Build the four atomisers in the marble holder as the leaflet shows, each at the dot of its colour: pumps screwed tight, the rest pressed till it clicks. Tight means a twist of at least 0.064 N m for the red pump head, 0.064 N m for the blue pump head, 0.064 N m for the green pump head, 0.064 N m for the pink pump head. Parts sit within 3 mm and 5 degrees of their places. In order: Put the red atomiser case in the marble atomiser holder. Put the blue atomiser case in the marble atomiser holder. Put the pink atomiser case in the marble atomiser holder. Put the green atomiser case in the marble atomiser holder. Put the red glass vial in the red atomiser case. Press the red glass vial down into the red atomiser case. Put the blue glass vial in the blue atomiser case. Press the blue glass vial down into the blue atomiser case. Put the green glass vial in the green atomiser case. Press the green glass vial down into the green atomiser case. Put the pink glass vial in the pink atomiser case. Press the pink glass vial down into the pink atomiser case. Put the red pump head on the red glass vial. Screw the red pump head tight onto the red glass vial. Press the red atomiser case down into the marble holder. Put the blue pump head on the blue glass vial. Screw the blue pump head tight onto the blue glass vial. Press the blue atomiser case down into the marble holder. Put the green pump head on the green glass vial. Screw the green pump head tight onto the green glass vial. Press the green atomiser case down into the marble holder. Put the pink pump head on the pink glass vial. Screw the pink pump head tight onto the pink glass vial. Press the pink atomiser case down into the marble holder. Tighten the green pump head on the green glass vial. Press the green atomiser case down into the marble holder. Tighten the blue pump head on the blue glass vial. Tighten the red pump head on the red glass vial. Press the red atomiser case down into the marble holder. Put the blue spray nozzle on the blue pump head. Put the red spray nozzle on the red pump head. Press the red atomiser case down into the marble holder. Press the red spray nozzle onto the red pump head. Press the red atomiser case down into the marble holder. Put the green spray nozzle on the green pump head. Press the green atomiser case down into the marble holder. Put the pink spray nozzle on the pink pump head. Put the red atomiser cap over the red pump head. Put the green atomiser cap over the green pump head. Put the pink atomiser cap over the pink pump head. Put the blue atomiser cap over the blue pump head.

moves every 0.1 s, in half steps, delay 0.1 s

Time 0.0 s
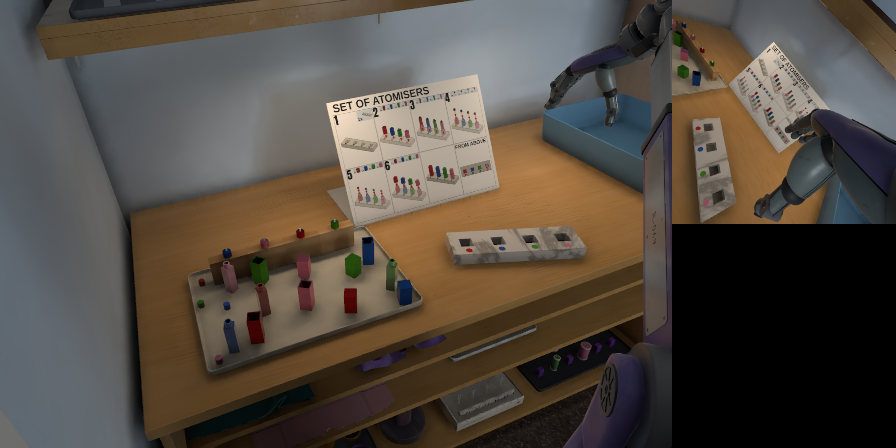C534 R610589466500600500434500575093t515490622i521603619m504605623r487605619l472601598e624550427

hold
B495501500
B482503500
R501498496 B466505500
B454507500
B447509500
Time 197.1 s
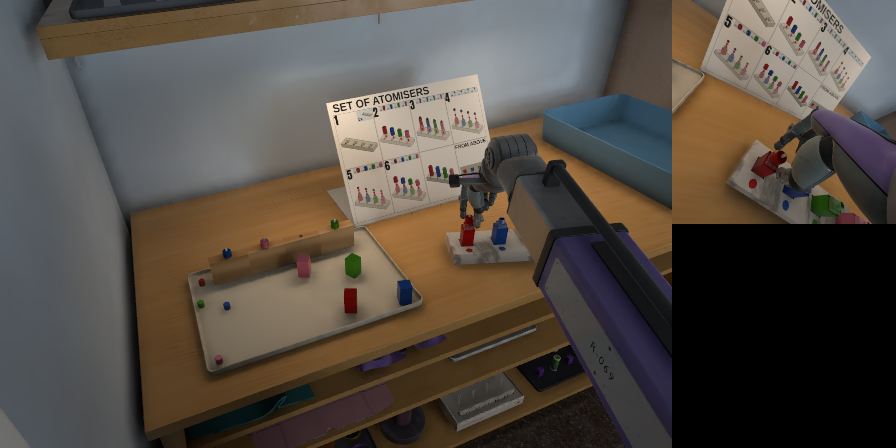C534 R563641457500600500498500600002t503534623i527564622m505538589r491533581l482534572e570594405

Rt505509499i495492499
Rt507507499i496495499
hold
Rt506506499i498499500
Rt507505498i497499499
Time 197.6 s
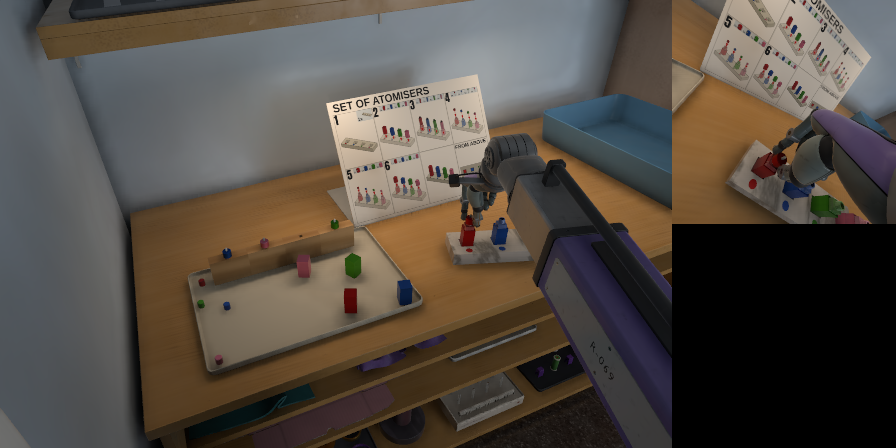C534 R563641457500600500498500600000t504536623i525557622m505539590r491533581l482534572e570594405

Rt508505498i496500499
Rt509505498i495499499
Rt509504498i495498499
Rt508505498i495497499
Rt507505498
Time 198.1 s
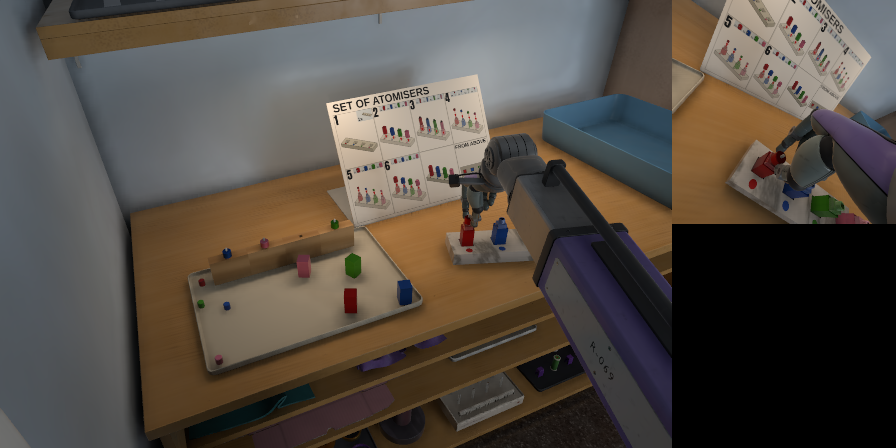C534 R563641457500600500498500600000t510535623i519561622m505538589r491533581l482534572e570594405

Rt504500500i498501500
Rt503497500i499504500
Rt502495500i499506500
Rt499496500i501504500
Rt492498500i506502500
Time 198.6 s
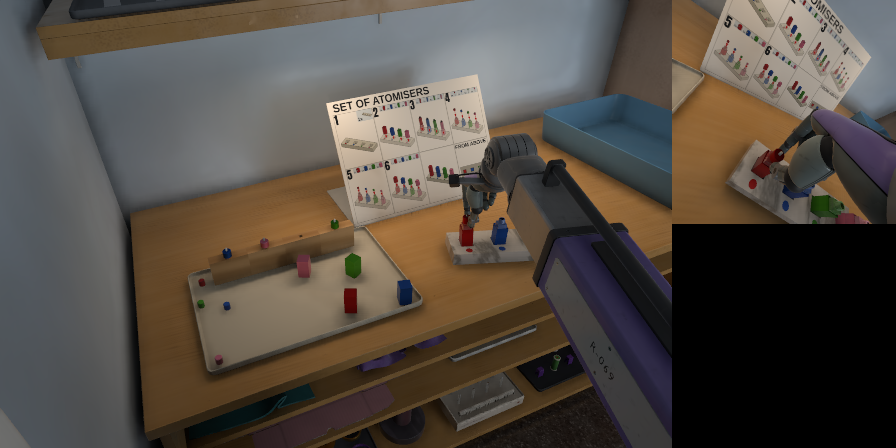C534 R563641457500600500498500600004t516532623i516565622m505538589r491533581l482534572e570594405

Rt487503500i511497500
Rt486506500i512494500
Rt492507500i508493500
Rt499507500i501493500
Rt505508499i497493499
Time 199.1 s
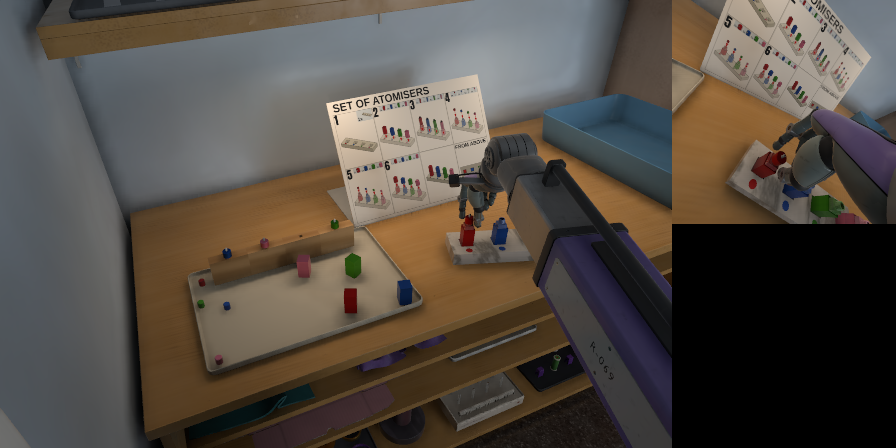C534 R563641457500600500498500600000t501534623i529562622m505538589r491533581l482534572e570594405

Rt506509499i495493499
Rt506507499i497497499
Rt505506499i497499500
Rt506506498
Rt507505498i496500500
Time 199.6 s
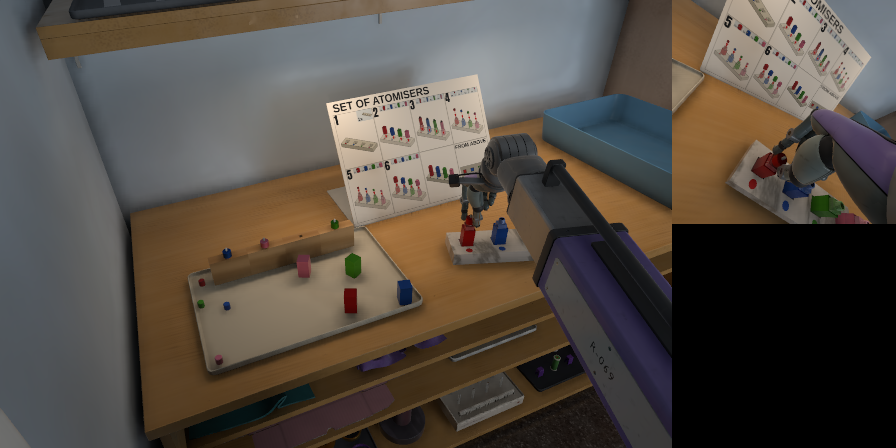C534 R563641457500600500498500600000t504536624i525556622m505539590r491533581l482534572e570594405

Rt509505498i496500499
Rt509505498i495499499
Rt509505498i495498499
Rt508506498
hold
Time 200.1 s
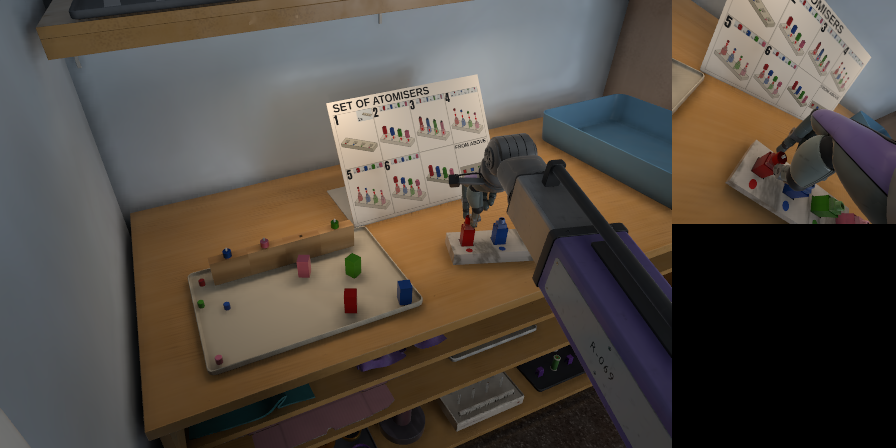C534 R563641457500600500498500600000t511534623i518562622m505538589r491533581l482534572e570594405

Rt503499499i498502500
Rt502496499i499505500
Rt501496500i499505500
Rt496497500i504503500
R501500498t489501500i509499500
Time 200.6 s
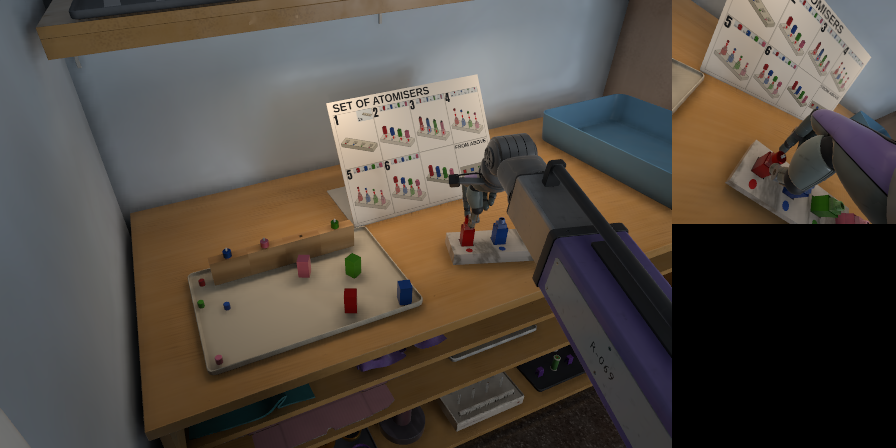C534 R563641457500600500498500600006t516531622i515566622m505538589r491533581l482534572e570594405

Rt486505500i513495500
Rt489508500i510493500
Rt496508500i504493500
Rt502508499i498493499
Rt506509499i496493499
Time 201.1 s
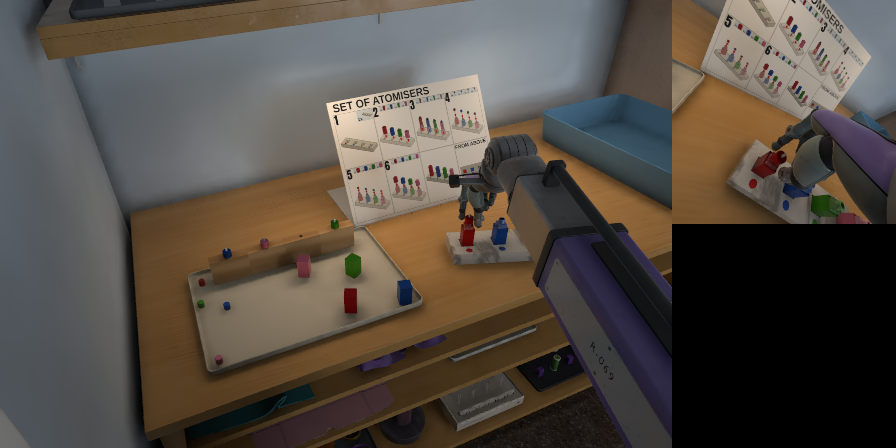C534 R563641457500600500498500600000t501535623i529562623m505538589r491533581l482534572e570594405

Rt506507499i496496499
hold
Rt506506499i497499500
Rt507505498i497500499
Rt509505498i496500499
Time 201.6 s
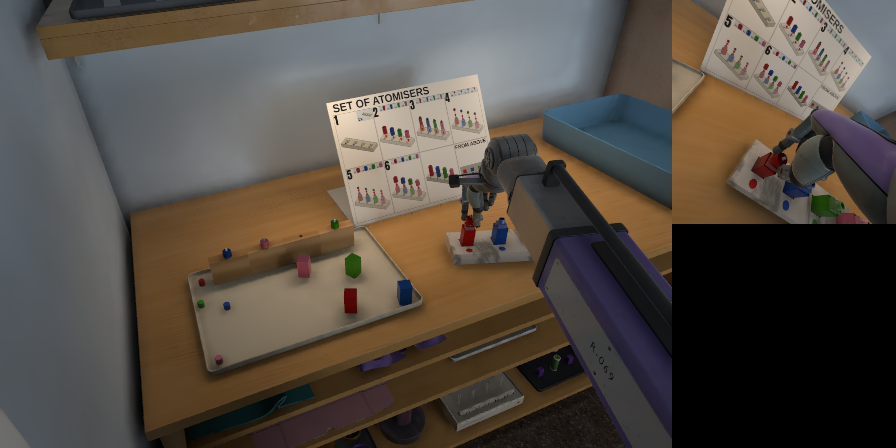C534 R563641457500600500498500600000t504536623i524557622m505539590r491533581l482534572e570594405

Rt509505498i495500499
Rt510505498i495499499
Ri496497499
Rt507506498
Rt504500499i498502500
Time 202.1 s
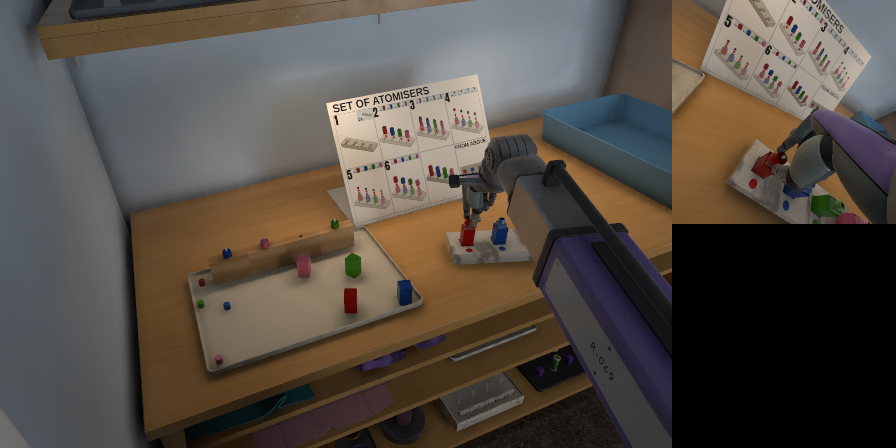C534 R563641457500600500498500600001t512534623i518561622m505538589r491533581l482534572e570594405

Rt503498499i499505500
Rt502497499i499506500
Rt498497500i502504500
Rt491499500i507501499
Rt486504500i511496499
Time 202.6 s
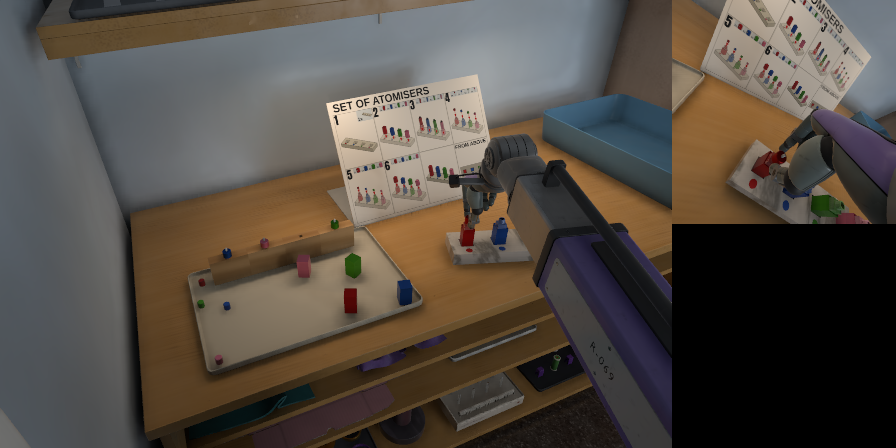C534 R563641457500600500498500600007t516531622i516567623m505538589r491533581l482534572e570594405

Rt487507500i512494499
Rt493507500i506493500
Rt500507500i500493500
Rt505508499i496493499
Rt506509499i496494499
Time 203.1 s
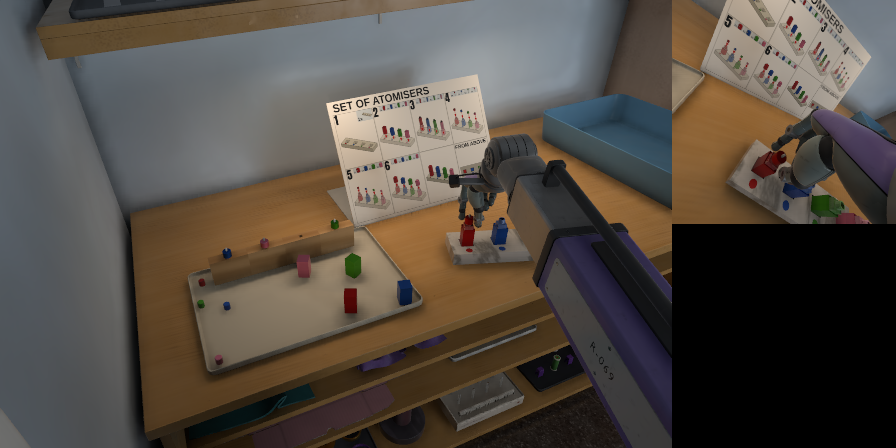C534 R563641457500600500498500600000t501535623i528560622m505538590r491533581l482534572e570594405

Rt506507499i497497499
Rt506506499i498499500
Rt507505498i497499499
Rt508505498i496500499
Rt509504498i495499499
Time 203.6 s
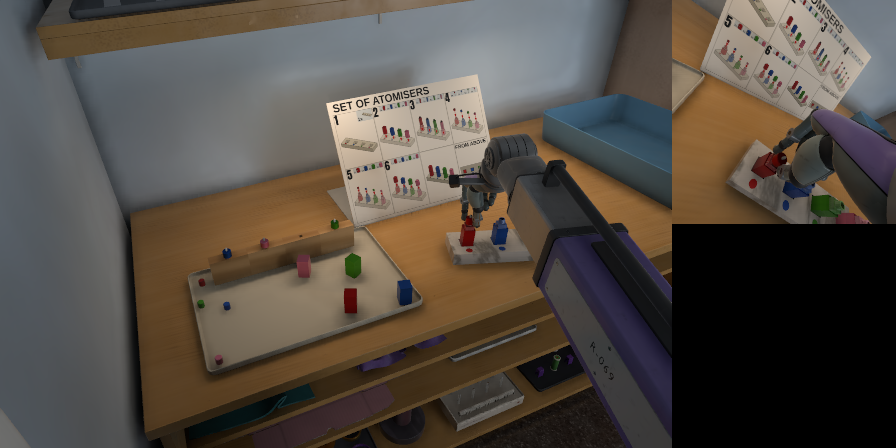C534 R563641457500600500498500600000t504536623i525557622m505539590r491533581l482534572e570594405

Rt509504498i495498499
Rt509505498i495497499
hold
Rt506506498
Rt503498500i499503500
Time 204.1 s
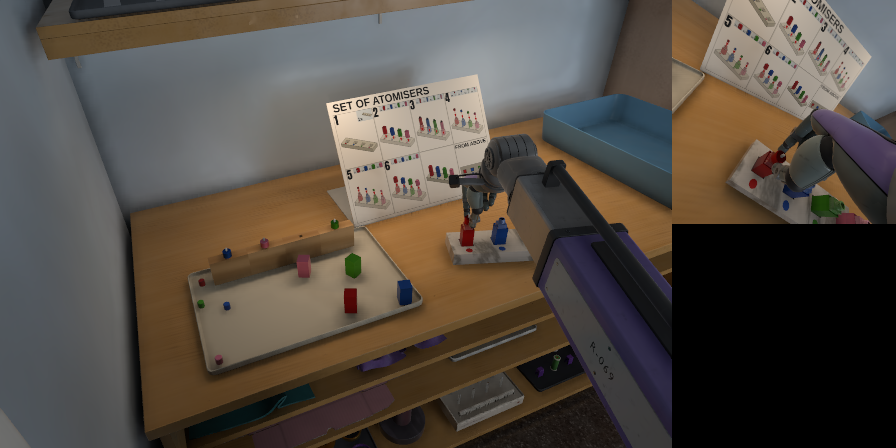C534 R563641457500600500498500600001t514534623i517562622m505538589r491533581l482534572e570594405

Rt502495500i499505500
Rt499495500i500505500
Rt494498500i505503500
Rt488502500i510499500
Rt486506500i512495500
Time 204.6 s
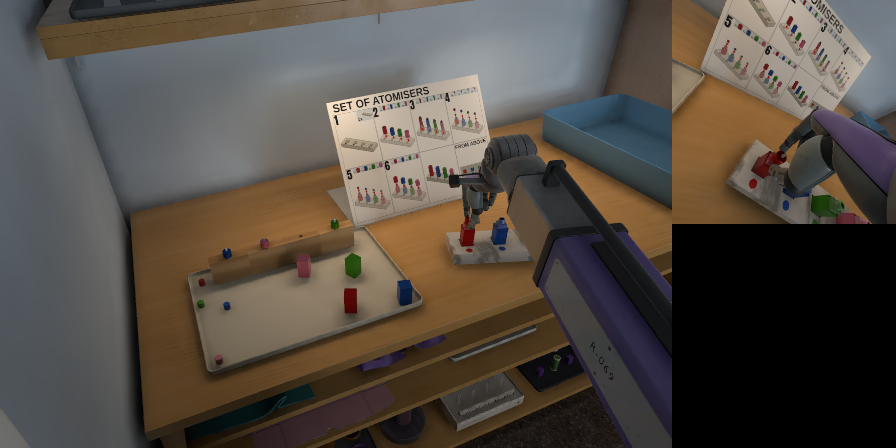C534 R563641457500600500498500600008t514530623i517567622m505538589r491533581l482534572e570594405

Rt491507500i509493500
Rt497508500i503493500
Rt503508499i497493499
Rt505509499i495493499
Rt506507499i496496499
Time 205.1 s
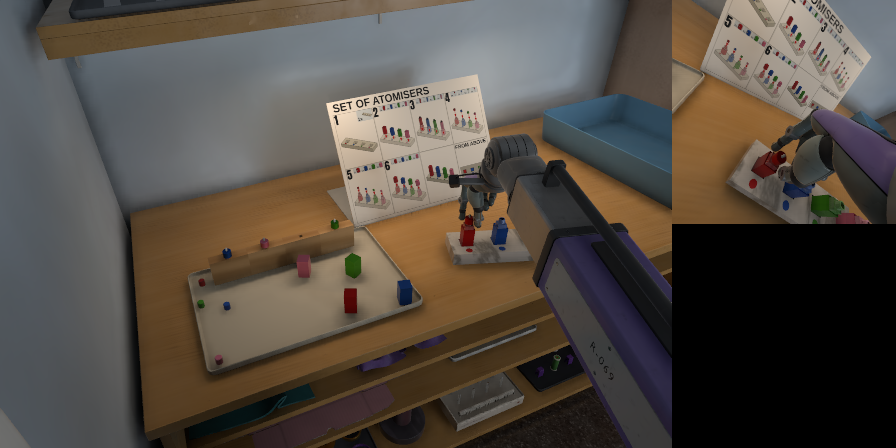C534 R563641457500600500498500600000t502535623i529560622m505538590r491533581l482534572e570594405

hold
Rt506506498i498499499
Rt507505498i497500499
Rt509505498i496500499
Rt509504498i495499499
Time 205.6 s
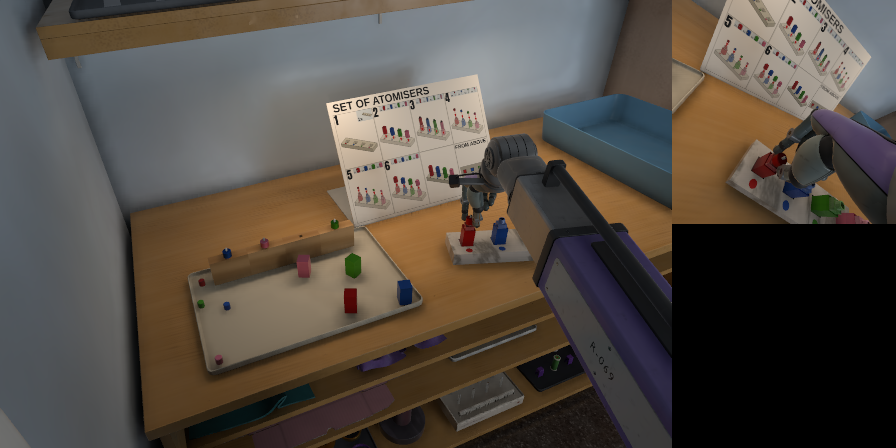C534 R563641457500600500498500600000t505536623i524558622m505539589r491533581l482534572e570594405

Rt509505498i495498499
Rt508505498i496496499
Rt507506498
Rt503499500i498501500
Rt502496500i499504500
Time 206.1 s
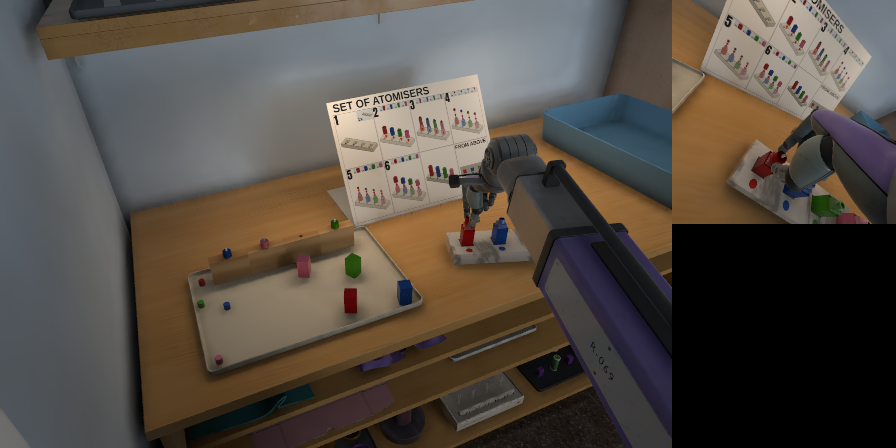C534 R563641457500600500498500600001t514534623i516563622m505538589r491533581l482534572e570594405

Rt501496500i499505500
Rt497497500i503503500
Rt490500500i508500500
R500500500t486505500i512496500
Rt488507500i511494500
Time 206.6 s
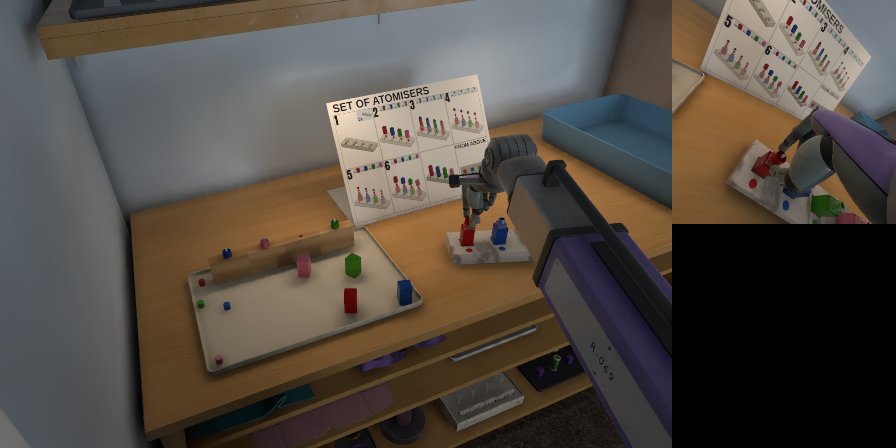C534 R563641457500600500498500600007t514530623i517567622m505538589r491533581l482534572e570594405

Rt495508499i506493499
Rt501508499i499493499
Rt505509499i495493499
Rt506507499
hold
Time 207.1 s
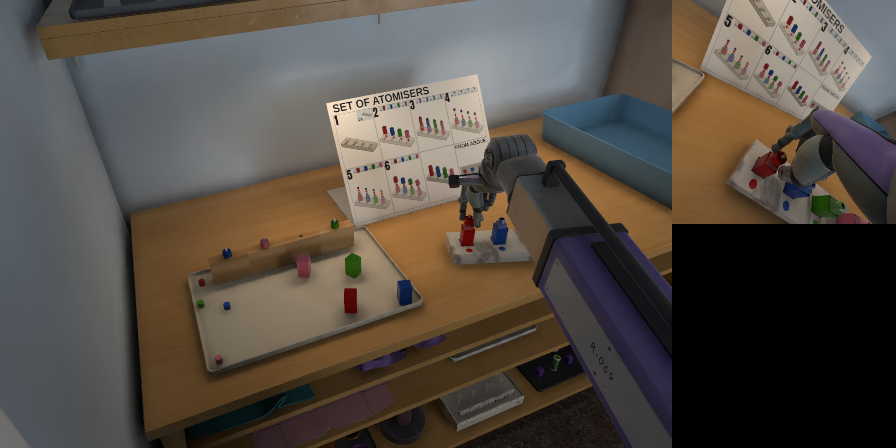C534 R563641457500600500498500600000t503536623i527557622m505539590r491533581l482534572e570594405

Rt506506499i498499500
Rt507505498i497499499
Rt508505498i496500499
Rt509505498i495499499
Rt509505498i495498499
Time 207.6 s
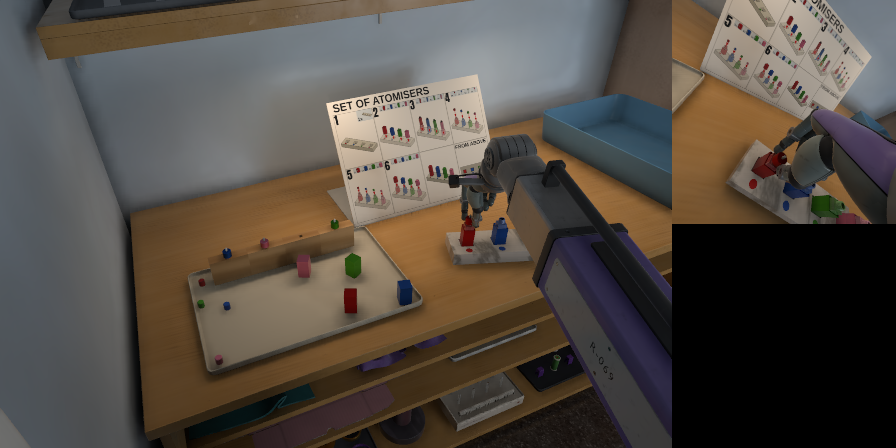C534 R563642457500600500498500600000t506536623i523559622m505538589r491533581l482534572e570594405

Rt508505498i495497499
Rt507506498
Rt504500499i498501500
Rt503498499i499503500
Rt502496499i499505500
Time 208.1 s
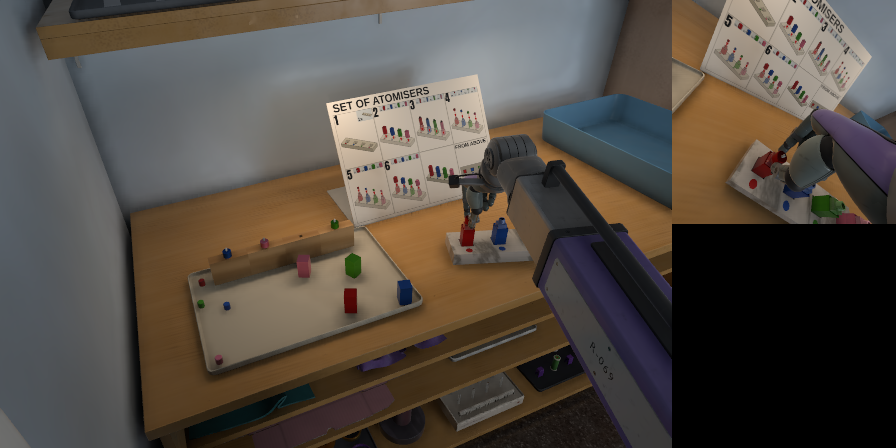C534 R563642457500600500498500600002t514534623i516563622m505538589r491533581l482534572e570594405

Rt499496500i501504500
Rt493499500i506502500
Rt487503500i511498500
Rt486507500i512494500
Rt492507500i508493500
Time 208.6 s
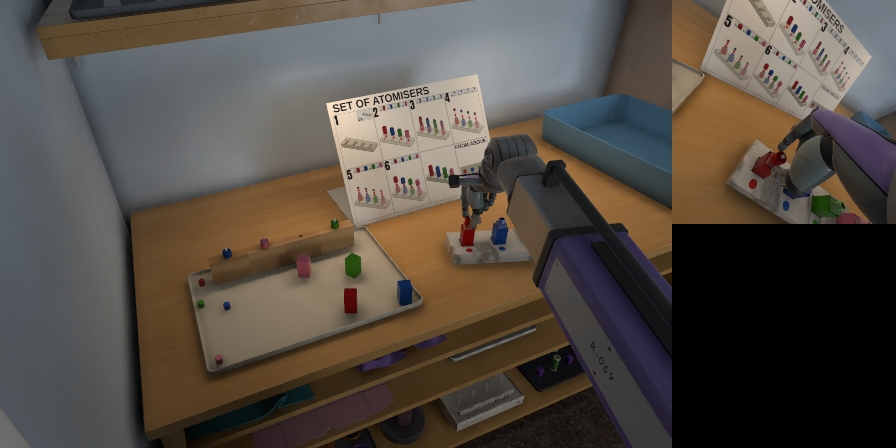C534 R563641457500600500498500600006t509531622i522567622m505538589r491533581l482534572e570594405

Rt499507500i502493500
Rt504508500i496493499
Rt506509499i495493498
Rt506507499i497496499
Rt506506499i498498500
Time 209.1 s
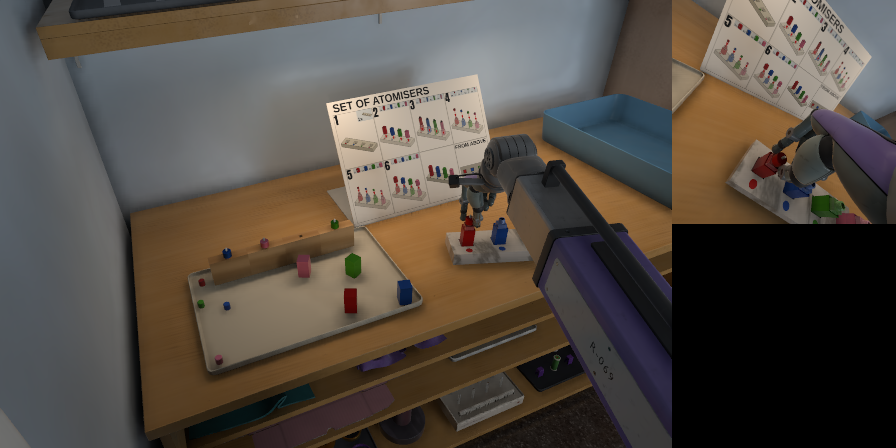C534 R563641457500600500498500600000t503536623i526557622m505539590r491533581l482534572e570594405

Rt506505499i497499500
Rt507505498i496499499
Rt508505498i495499499
Rt510505498i495499499
Rt510505498i495498499
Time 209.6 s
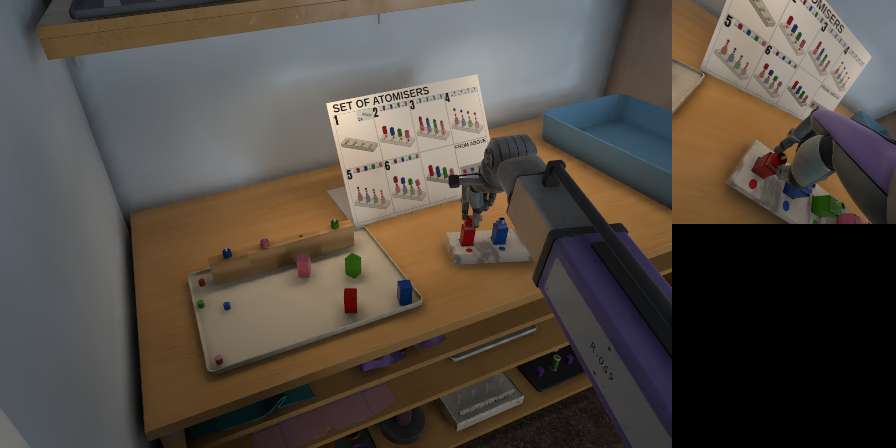C534 R563641457500600500498500600000t505535623i523558622m505538589r491533581l482534572e570594405

Rt509506498
Ri498497499
Rt503499499i498504500
Rt502496499i499506500
Rt500496500i499506500
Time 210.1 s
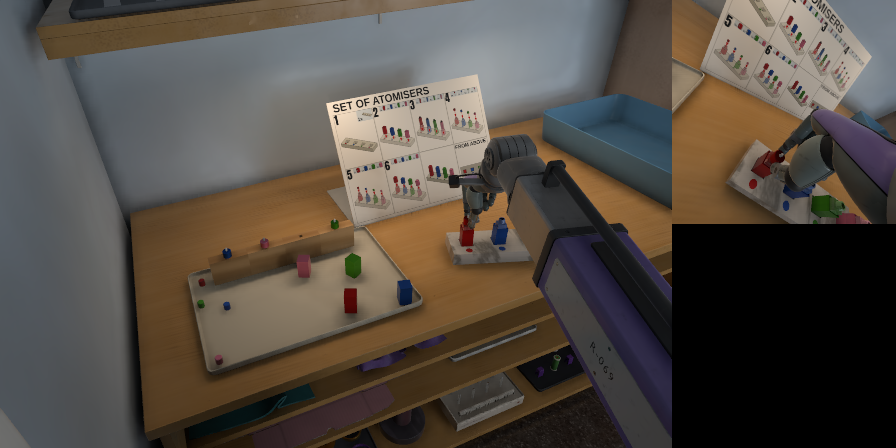C534 R563642457500600500498500600001t515534623i516562622m505538589r491533581l482534572e570594405

Rt495497500i504503500
Rt490501500i510499499
Rt487505500i513495499
Rt490507500i510494499
Rt496507500i504494500
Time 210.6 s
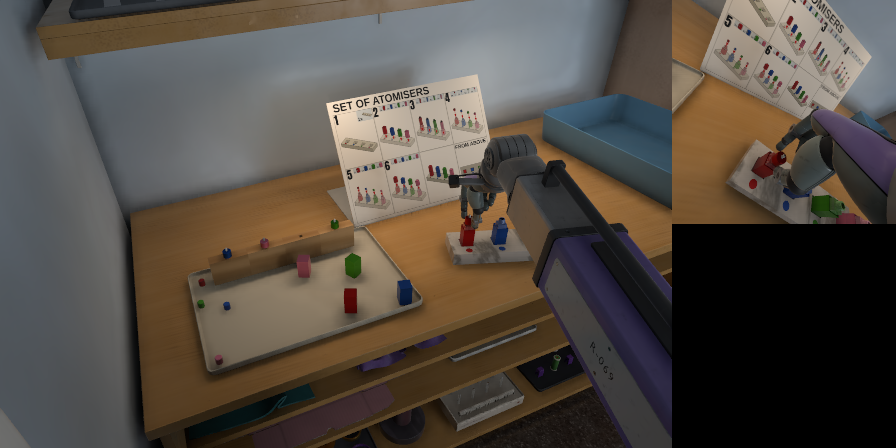C534 R563641457500600500498500600005t506532623i525565622m505538589r491533581l482534572e570594405

Rt502508500i498493500
Rt505509499i495493499
Rt506507499
hold
Rt506506499i498499500
